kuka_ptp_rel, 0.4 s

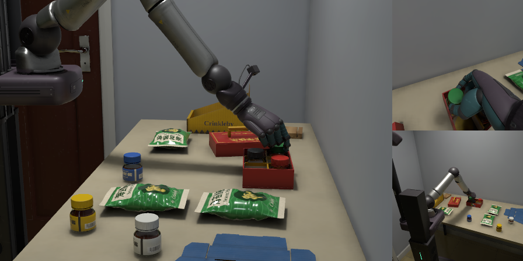R joints 27 61 9 81 11 -8 25, 713 -199 69, 39 32 -86, 63 -78 -1, 25, tips 15 18 124, 14 72 125, 7 45 63, -10 43 56, -22 41 51. Torso joints 726. Base. Camera 472 -1602 458, 2 97 -24, 100 -2 0

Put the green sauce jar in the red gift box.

PTP_REL {A1 -2.78, A2 -6.37, A3 -4.12, A4 5.10, A5 3.36, A6 0.61, A7 1.61}
GRIP(43.8)
SET_thumb({thumb_x -0.4, thumb_y -11.4, thumb_z 0.0})
SET_index({index_x -0.2, index_y 14.9, index_z 0.1})
SET_middle({middle_x 0.0, middle_y -1.0, middle_z 6.1})
SET_ring({ring_x 0.1, ring_y -1.2, ring_z 4.1})
SET_little({little_x -0.4, little_y -1.0, little_z 3.1})
